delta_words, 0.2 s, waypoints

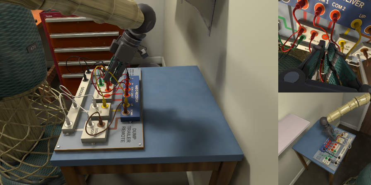R -113 374 632, -50 87 -2, 5 0 -100, 10. Camera 493, -2 58 82, 100 3 0

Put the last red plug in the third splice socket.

R left 2 down 31 away 2 cw 2 tipleft 4 close 10
